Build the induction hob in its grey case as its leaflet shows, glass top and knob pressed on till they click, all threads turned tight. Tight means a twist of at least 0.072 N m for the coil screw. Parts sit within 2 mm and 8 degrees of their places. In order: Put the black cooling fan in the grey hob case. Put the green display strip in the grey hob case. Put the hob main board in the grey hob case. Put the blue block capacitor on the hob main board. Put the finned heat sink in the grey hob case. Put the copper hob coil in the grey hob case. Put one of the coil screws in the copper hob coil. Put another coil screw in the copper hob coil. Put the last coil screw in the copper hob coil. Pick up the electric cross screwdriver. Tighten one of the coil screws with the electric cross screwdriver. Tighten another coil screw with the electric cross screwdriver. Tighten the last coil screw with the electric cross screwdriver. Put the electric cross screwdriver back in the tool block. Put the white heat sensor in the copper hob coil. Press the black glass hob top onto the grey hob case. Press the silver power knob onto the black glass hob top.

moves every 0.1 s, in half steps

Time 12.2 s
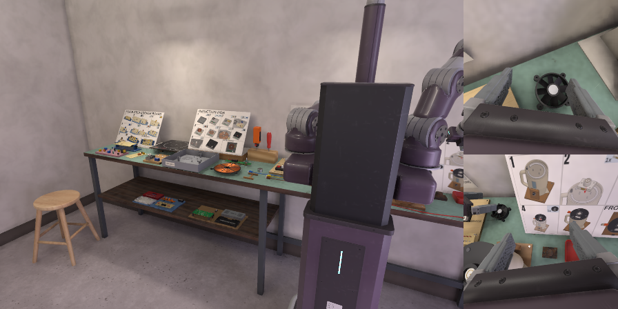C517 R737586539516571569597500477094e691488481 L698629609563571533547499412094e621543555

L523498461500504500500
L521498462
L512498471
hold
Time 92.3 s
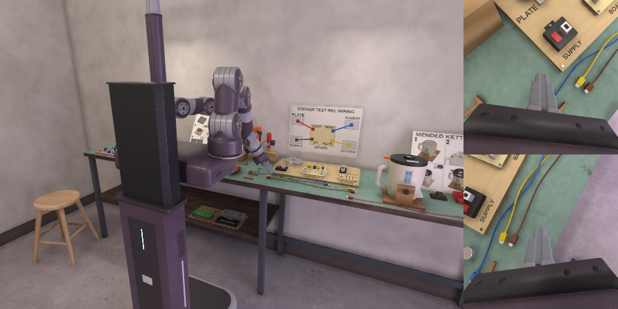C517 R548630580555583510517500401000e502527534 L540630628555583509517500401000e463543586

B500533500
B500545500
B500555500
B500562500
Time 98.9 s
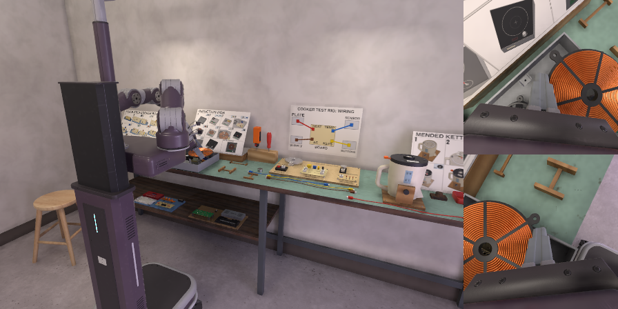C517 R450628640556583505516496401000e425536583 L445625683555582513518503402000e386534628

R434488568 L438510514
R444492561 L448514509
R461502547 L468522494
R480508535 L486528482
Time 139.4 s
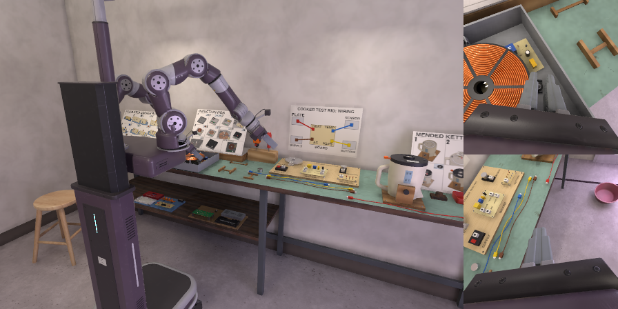C517 R545586548571570500501499400000e459497528 L449633650560576526540500408015e389531606

hold
hold
R498498501500500500540
R498500517499494498540 L497482499
R497504542500486496540 L494462501
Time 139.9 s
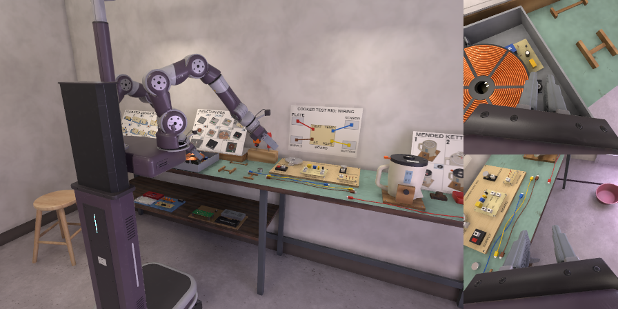C517 R546587550572570501504498400053e459497528 L449631650560576526540500408016e389530606

R496508570499476494526 L471442506502496499500
R494510593499468494500 L444436509501492497500
R493510607499462494500 L419440513501486497500
R492512615499460494500 L404448514501484497500
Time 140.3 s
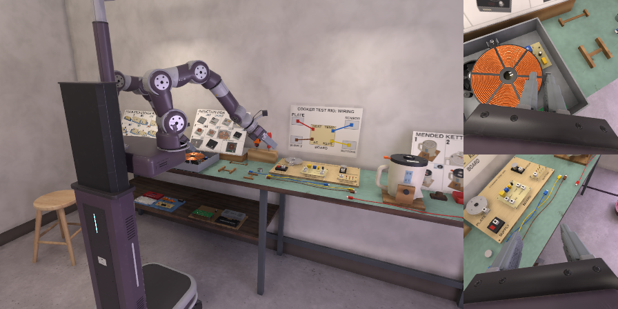C517 R545589570572567517526496403066e460503532 L436619652559575531547500411016e381519603

R491514617497460495500 L397454515501484497500
R491514617496460497500 L396454516500484500500
R490514616495460503500 L396454518500484500500
R490516611493460508500 L396454518502482499500
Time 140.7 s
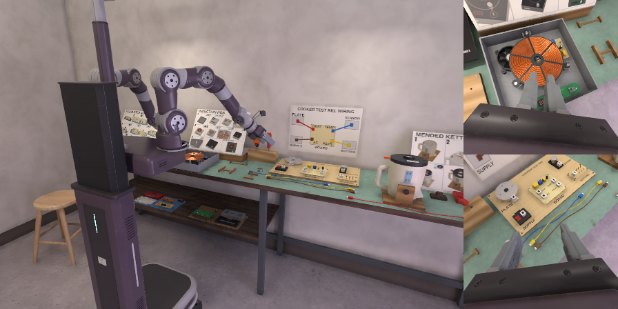C517 R544593594565568533551493414066e464508540 L415609656556574538556500417016e369509600

R490516607490462512500 L397454515501482497500
R489514600489464513500 L397456515501484497500
R490510577489472513500 L417464514502488499500
R493506551492480511500 L442476510500490500500
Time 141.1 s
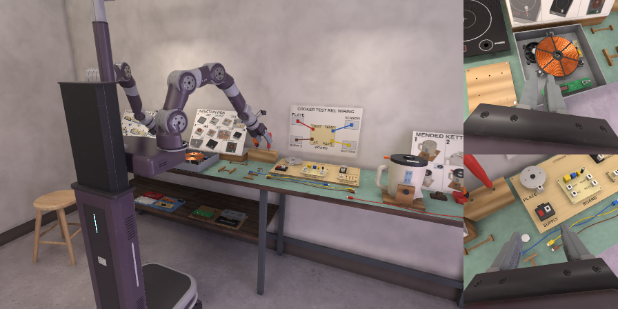C517 R542597612550577539569492428066e476504554 L397601659553572544564500423016e358502596

R498502535495486507500 L460482505500492500500
R496502531497488506500 L462482501500494500500
R491502534497488508500 L462480504500494500500
R494506537493488508500 L454480506500492500500
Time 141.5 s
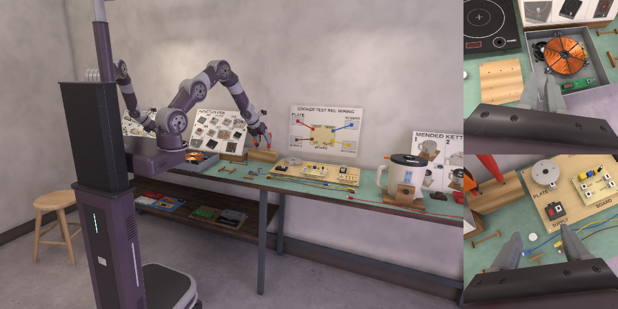C517 R541598619542581542576494435066e481501561 L389597660551572547568499427016e355499595

R496508554487482514500e514532531 L429470512502488499500
R497508572481478519500e511558535 L408460514502486499500
R496510574472474524500 L403458512501484497500
R503502566469476518500 L412458512501486497500
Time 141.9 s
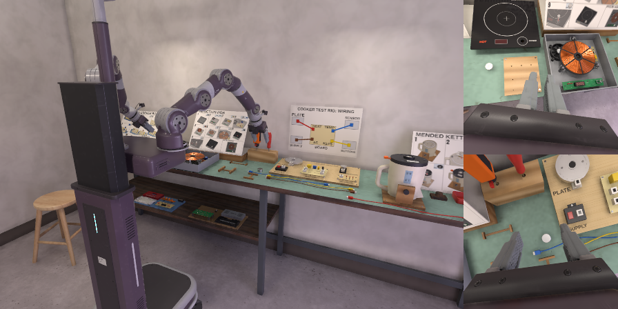C517 R540601633524590537586497449066e484510567 L371589663547570553575499434016e348494592

R498508548481482512500 L433470510500488500500
R493504535493488508500 L455480505500492500500
R497498515 L477488503
R499496503501498502500
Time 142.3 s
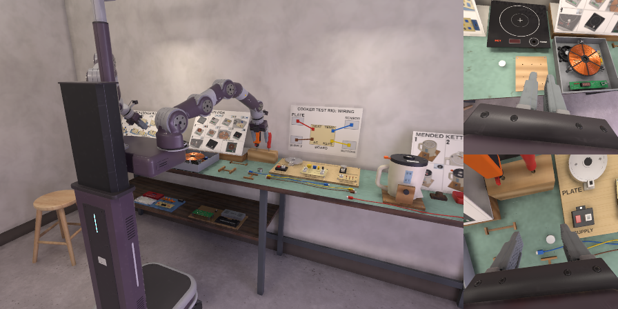C517 R539602639517593533589499455066e486522573 L363586665545570555578499437016e344491591

R500496500
hold
R500498500502500499500
R499498498
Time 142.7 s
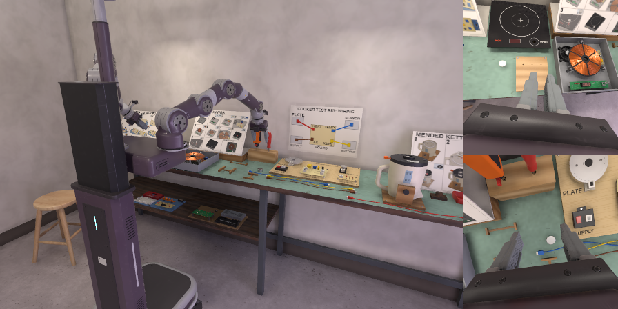C517 R539602639517593533590500456066e486522573 L363586665545570555578499437016e344491591

hold
hold
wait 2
L501498497
hold
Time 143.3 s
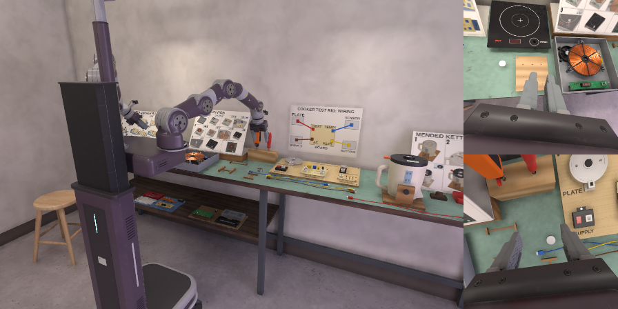C517 R539602639517593533590500456066e486522572 L363586665545570555578499438016e344491591

hold
hold
R499492498e501496502 L499494498e500492504
R499478498e501484502 L499480498e500480504
R499462498e500468500 L499462498e501464502
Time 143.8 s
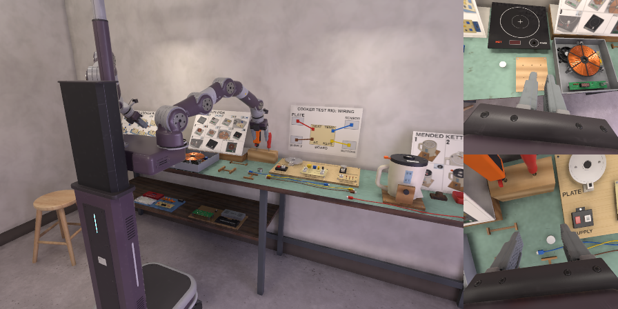C517 R539599639517593533590500456066e486520572 L363583665545570555578499437016e344489591

R498450496e500458500 L498450496e501454497
R499442498e500454500 L498444496e503450496
R499448498e500456500 L499448498e502454499
R499452498e501458502 L500452500e501456502
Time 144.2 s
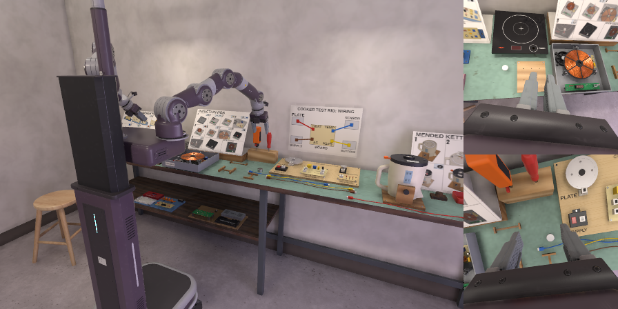C517 R539589639517593534590500456066e486510572 L363572665545570555578499437016e344479590

R499456498e501460502 L500456500e500456504
R499458498e501460502 L499458498e500458504
R499468498e502466504 L498468496e499466507
Le498484505
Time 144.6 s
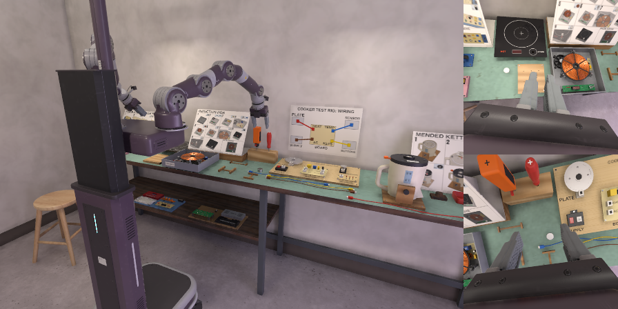C517 R539581639517593533590500456066e486502572 L363565665545570555578499437016e344470591

hold
hold
R499494498 L500496500
hold
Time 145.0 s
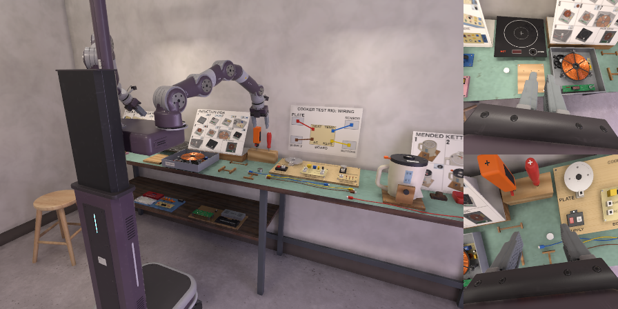C517 R539581639517593533590500456066e486501573 L363565665545570555578499437016e344470591

B501500500
B507504500
B519510500
B533516500
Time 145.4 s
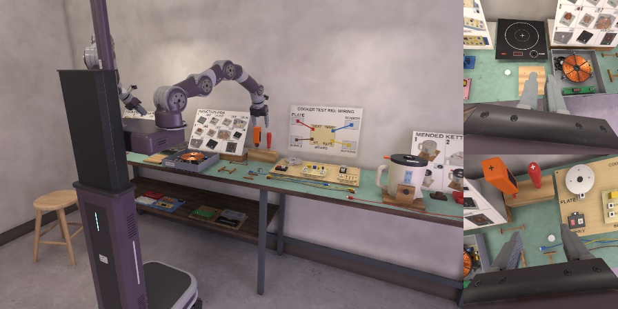C517 R539581643517592534590500456066e486501576 L363564669545570555578499438016e344470595

B544521500
B552525500
B555526499
B553525499
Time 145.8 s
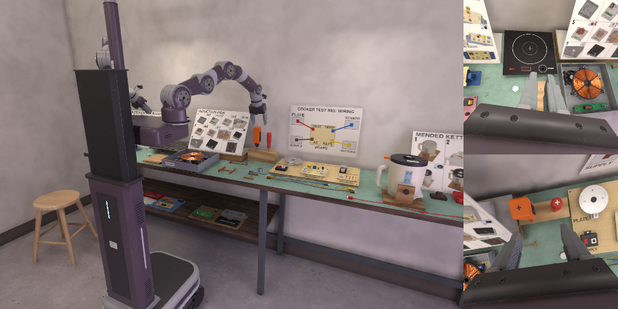C517 R540582669517593533590500456066e487501599 L364566695545570555578499437016e345470617

B546523500
B537518500
B525512500
B511505500
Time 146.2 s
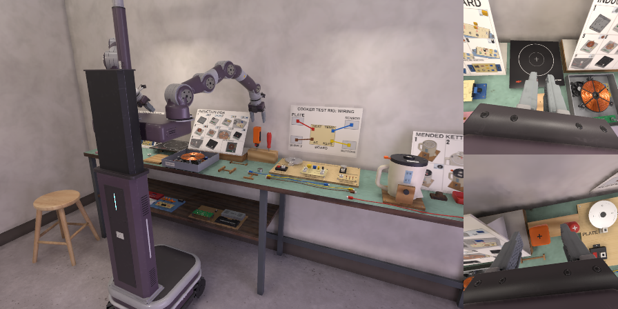C517 R540581685517593533590499456066e487500616 L364566711545570555578498437016e345470635

hold
hold
hold
hold
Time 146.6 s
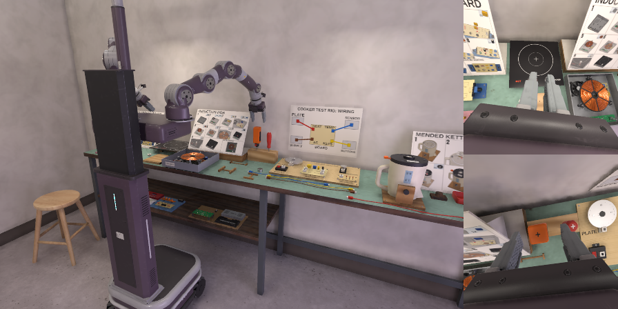C517 R540581683517593534590500456066e487500617 L364565709545570555578499437016e345470635

hold
hold
hold
hold
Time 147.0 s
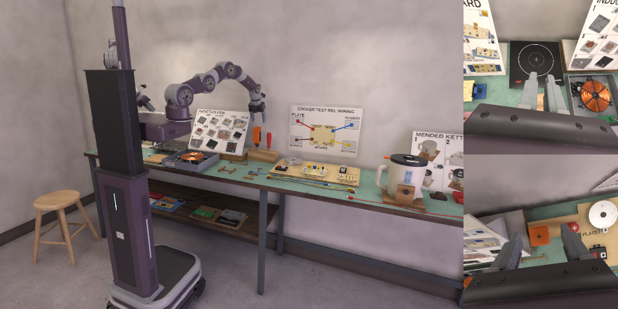C517 R540581684517593533590500456066e487501617 L364565710545570555578499437016e345470636

hold
hold
R494520505500498500500
R491542509
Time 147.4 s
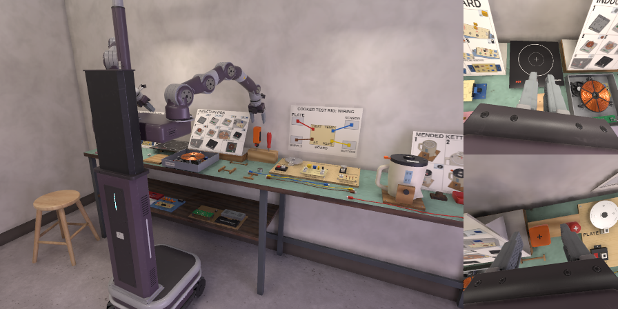C517 R539584684516593534590500456066e487502617 L364565710545570555578499437016e345470636

R492558506500498500500
R496564502
R499568498
R499566498
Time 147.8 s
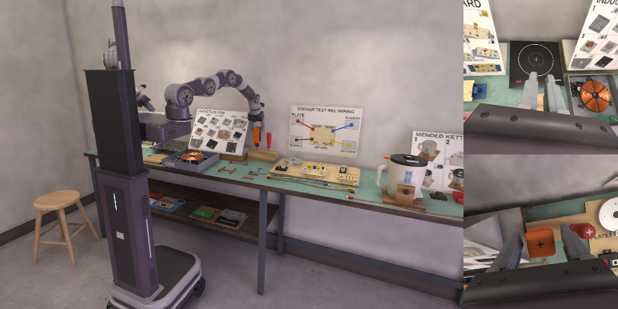C517 R539598685516593533590500457066e488511620 L364565710545570555578499437016e345470636

R499558498
R499546498
R499526498
hold
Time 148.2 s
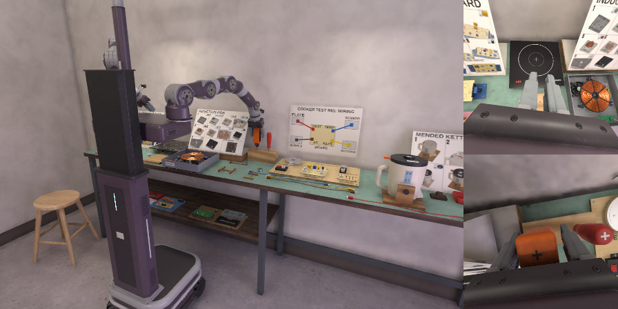C517 R539607685516593533590500457066e489518621 L364565710545570555578499437016e345470636

hold
hold
hold
R499498498500500500460
R499498498500500500460
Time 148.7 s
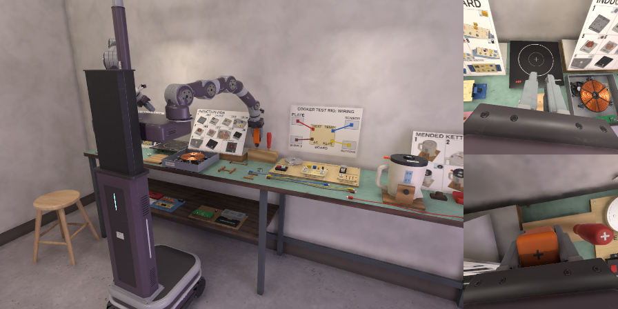C517 R539606685516593534590500457046e489518621 L364565710545570555578499437016e345470636

R499498498500500500460
R499498498500500500490
R498498496500500500490
R498498496500500500490
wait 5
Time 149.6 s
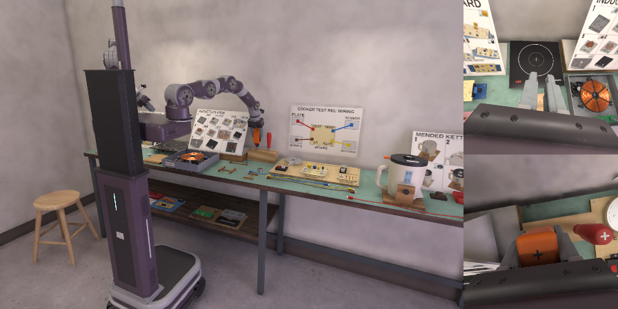C517 R539606685516593534590500457046e489518621 L364565710545570555578499437016e345470636

R499476498
R499452498
R499420498
R498400496
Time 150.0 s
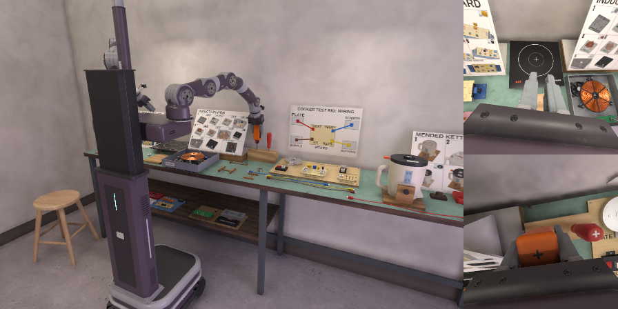C517 R539599685516593533590500457046e489512620 L365565710545570555578499437016e345470635

R498386496
R496382497
R499382498
R499384498
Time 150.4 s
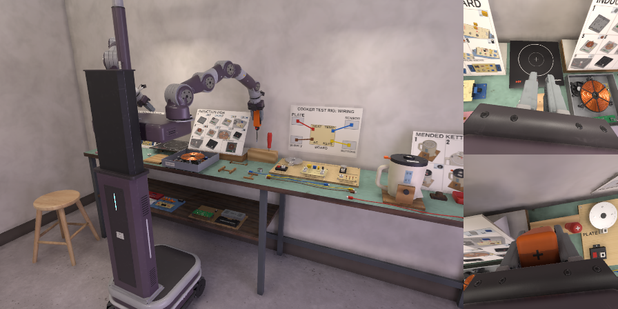C517 R539576685516593533590500457046e486499617 L364565710545570555578499437016e345470636

R496386497
R487388496500498500500
R457414486500492500500
R426444480499486498500
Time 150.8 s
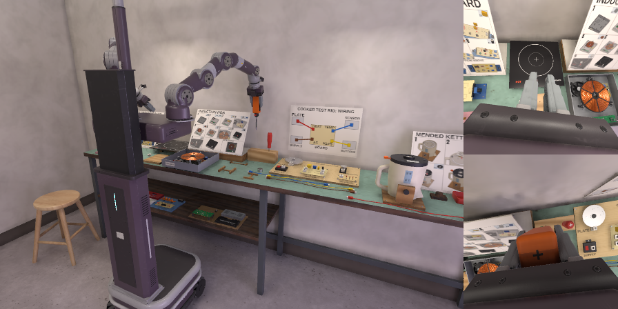C517 R535555684515593534591500459046e482487613 L365565710545570555578499437016e345470636

R405482473499482498500
R396510468500480500500
R395526467499478503500
R396528468498478501500
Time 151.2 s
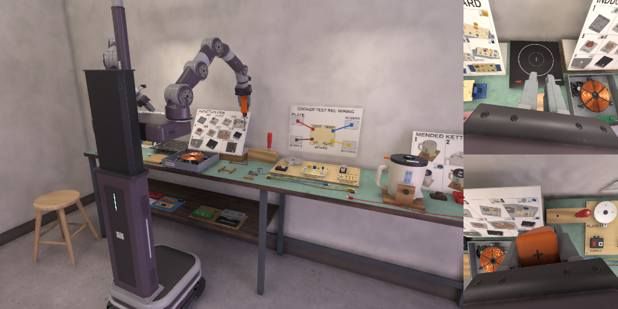C517 R515556679512593536596499472046e471472607 L364565710545570555578499437016e345470636

R395528471498480501500
R393528476498478501500
R392528484498476501500
R393532490498476501500
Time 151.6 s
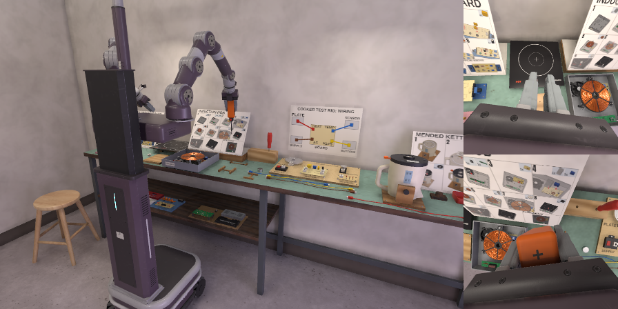C517 R493562674506593537599498487046e462466605 L364565710545570555578499437016e345470636

R394534499499476503500
R395534505499476503500
R395534514498474501500
R397534522500474500500
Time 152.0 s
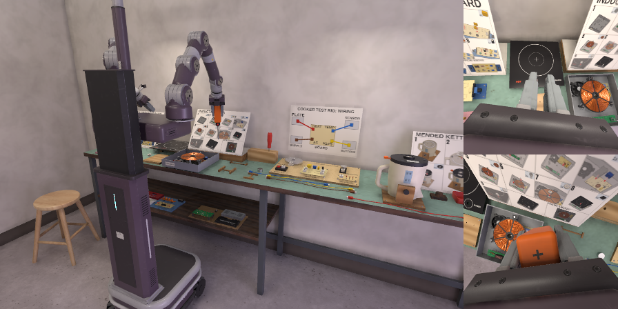C517 R471570676500593536600499504046e454467609 L364565710545570555578499437016e345470636

R398536528501472502500
R403536534501472502500
R407534537501474502500
R415532535501476502500
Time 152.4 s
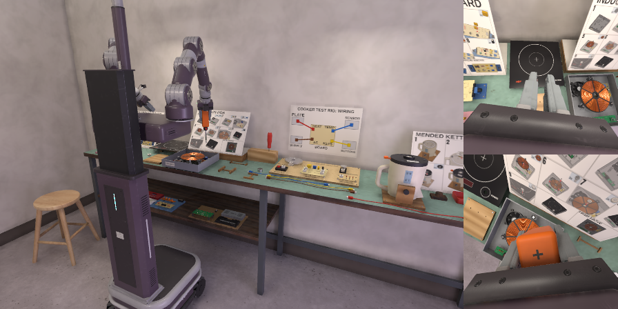C517 R451579682493593535597499523046e447472617 L364565710545570555578499437016e345470636

R434522530501482502500
R455514521500486500500
R476504510
hold
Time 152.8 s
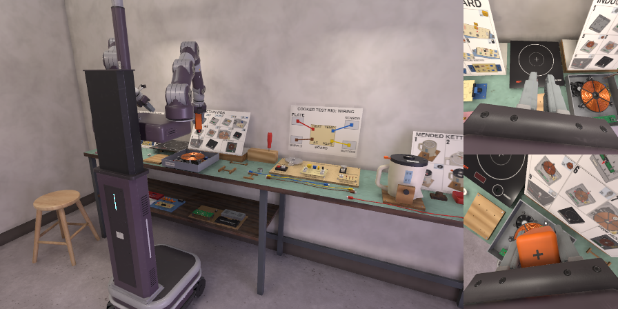C517 R441583687489594533594499533046e442477622 L364565710545570555578499437016e345470636

R499496498503500501500
R501496497
hold
hold
